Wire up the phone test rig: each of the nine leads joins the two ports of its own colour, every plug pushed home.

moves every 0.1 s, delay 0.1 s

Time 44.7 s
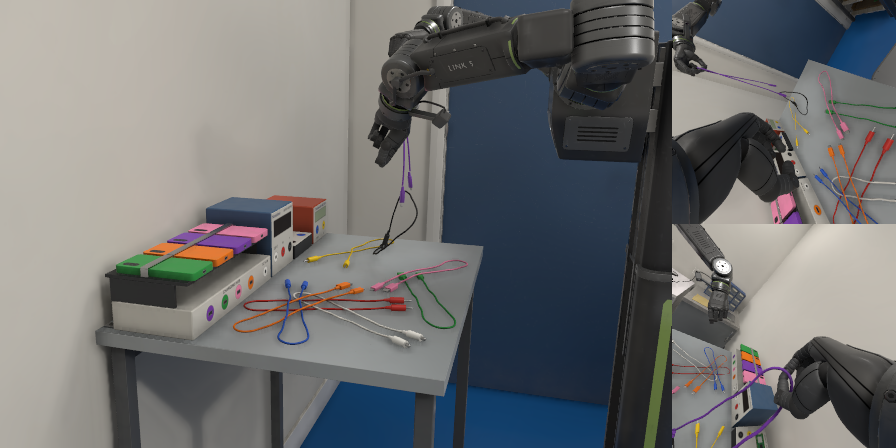C513 R536488625465588468435453440000t513535591i516542592m505538554r492536548l482535544e622473701 L518536531460591512471500404006t515474591i515448592m505463562r492466555l482467550e582483457

R505436499495500505500
R505440500496500504500
R505447500496500504500
R504454500497500504500e499487494
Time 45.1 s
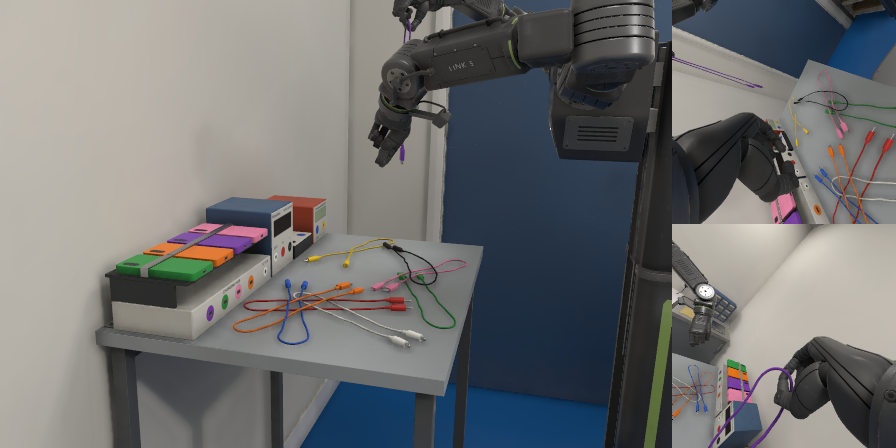C513 R537467625461585464438447443000t513535591i516542592m505538554r492536548l482535544e622469699 L518536531460591512471500404006t515474591i515448592m505463562r492466555l482467550e582483457

R504463500497500503500e499489495
R503470500498500503500e499490495
R503478500498500502500
R502486500
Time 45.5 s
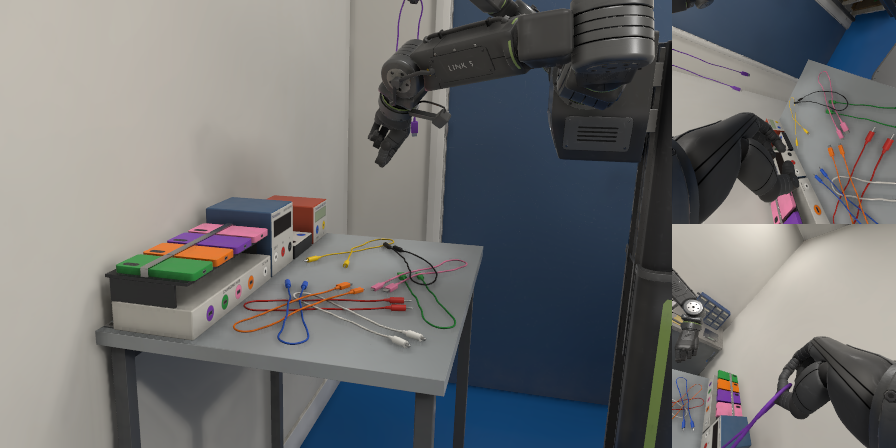C513 R538457625459583462439444444000t513535591i516542592m505538554r492536548l482535544e622465698 L518536531460591512471500404006t515474591i515448592m505463562r492466555l482467550e582483457

R502492500
hold
hold
hold
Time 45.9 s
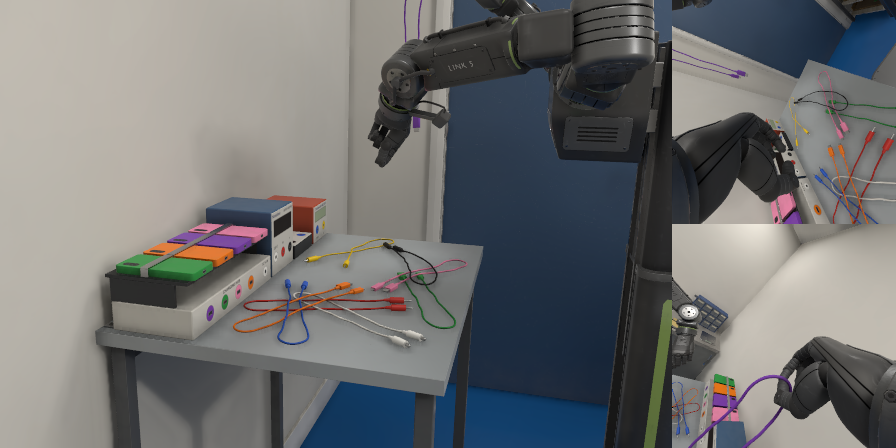C513 R538454625458582461439443445000t513535591i516542592m505538554r492536548l482535544e622464697 L518536531460591512471500404006t515474591i515448592m505463562r492466555l482467550e582483457

hold
hold
hold
hold
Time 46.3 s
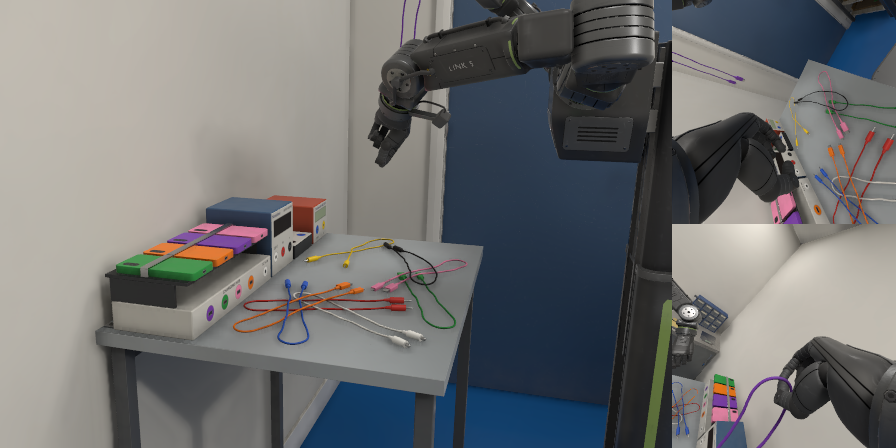C513 R538454625458582461440443445000t513535591i516542592m505538554r492536548l482535544e622464697 L518536531460591512471500404006t515474591i515448592m505463562r492466555l482467550e582483457

hold
hold
hold
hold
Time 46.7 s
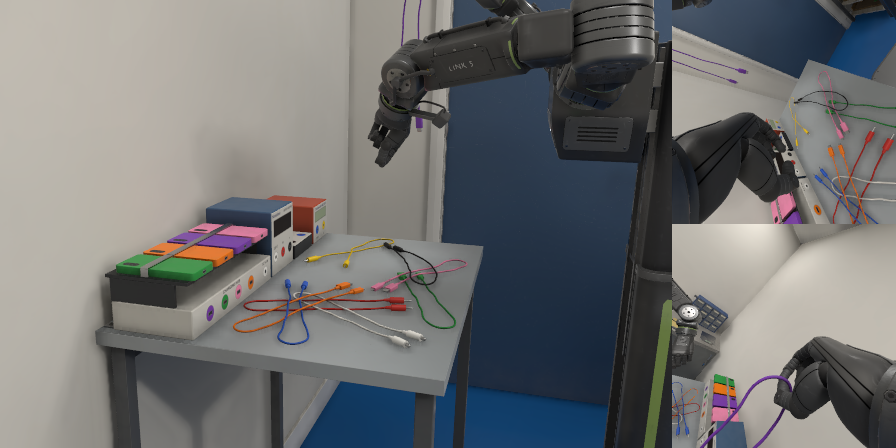C513 R538454625458582461440443445000t513535591i516542592m505538554r492536548l482535544e622465697 L518536531460591512471500404006t515474591i515448592m505463562r492466555l482467550e582483457

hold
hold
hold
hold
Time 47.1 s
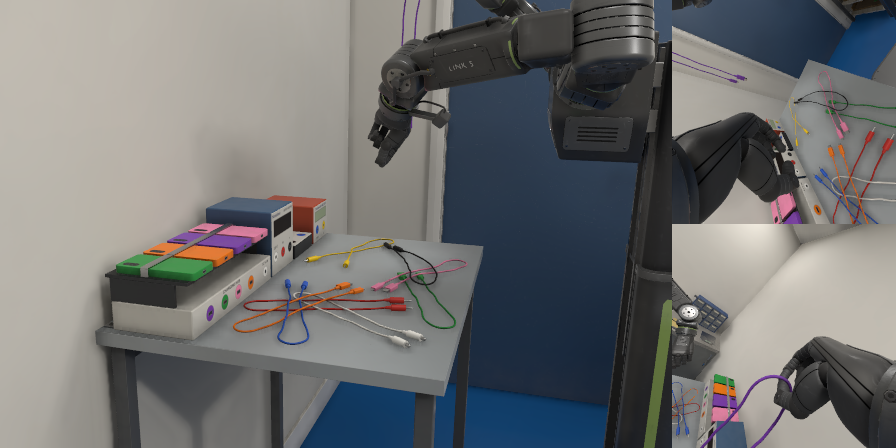C513 R538454625458582461440443445000t513535591i516542592m505538554r492536548l482535544e622465697 L518536531460591512471500404006t515474591i515448592m505463562r492466555l482467550e582483457

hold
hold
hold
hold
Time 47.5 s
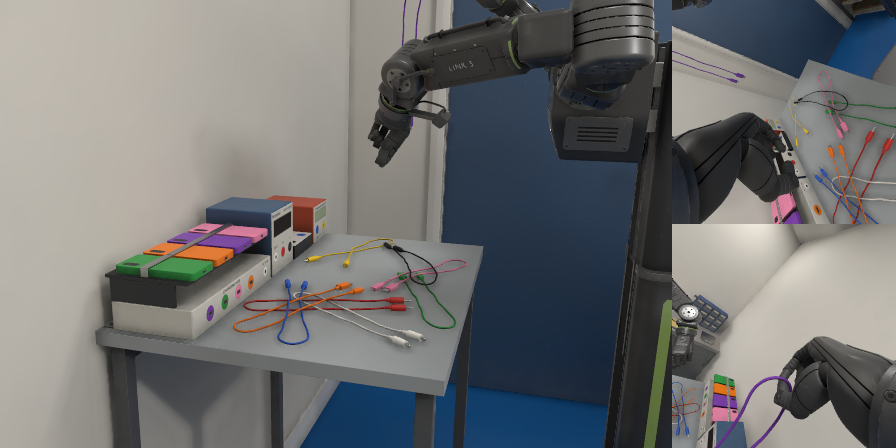C513 R538454625458582461440443445000t513535591i516542592m505538554r492536548l482535544e622465697 L518536531460591512471500404006t515474591i515448592m505463562r492466555l482467550e582483457

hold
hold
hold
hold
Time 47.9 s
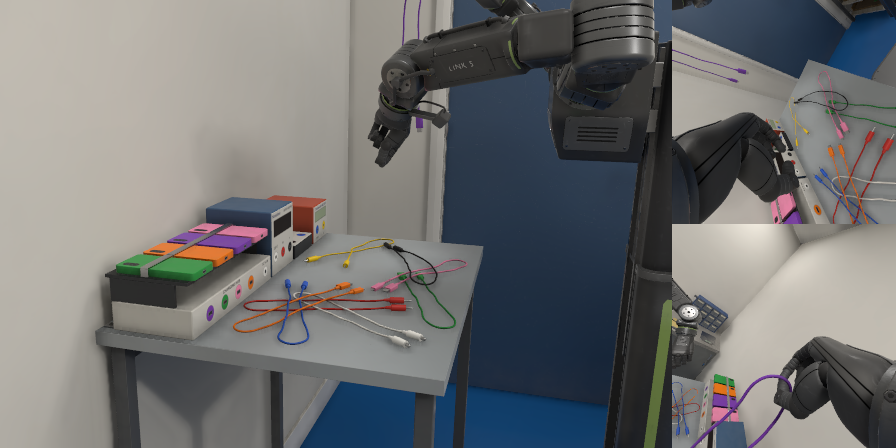C513 R538454625458582461440443445000t513535591i516542592m505538554r492536548l482535544e622465697 L518536531460591512471500404006t515474591i515448592m505463562r492466555l482467550e582483457

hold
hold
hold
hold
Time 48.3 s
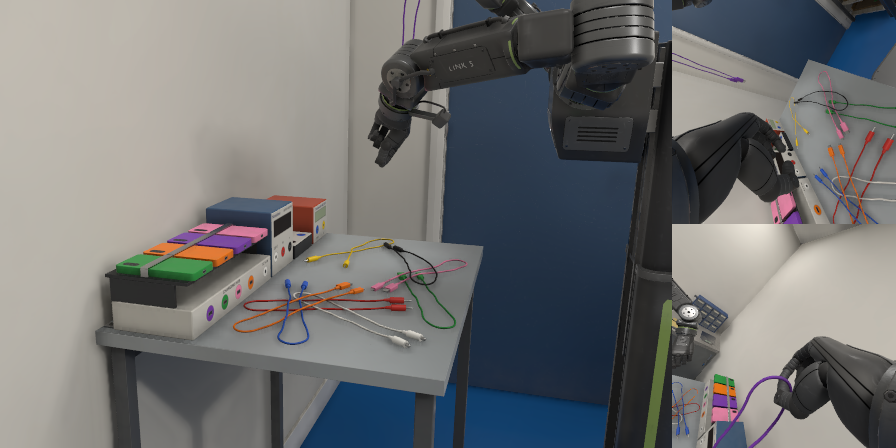C513 R538454625458582461440443445000t513535591i516542592m505538554r492536548l482535544e622465697 L518536531460591512471500404006t515474591i515448592m505463562r492466555l482467550e582483457

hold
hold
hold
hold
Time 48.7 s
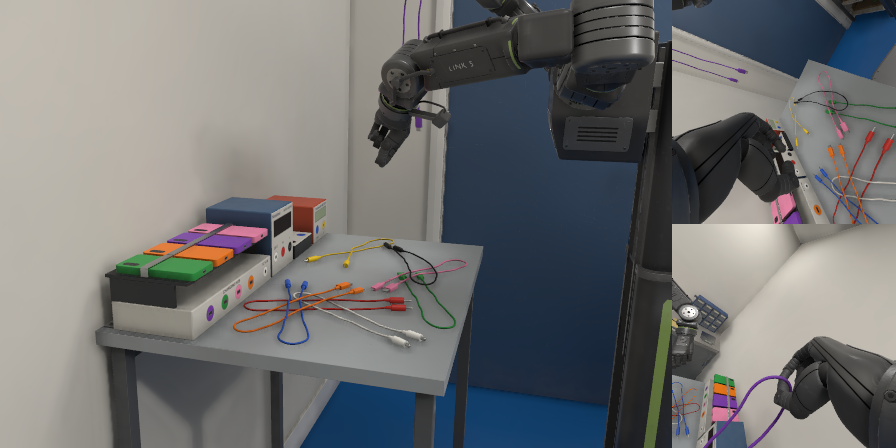C513 R538454625458582461440443445000t513535591i516542592m505538554r492536548l482535544e622465697 L518536531460591512471500404006t515474591i515448592m505463562r492466555l482467550e582483457

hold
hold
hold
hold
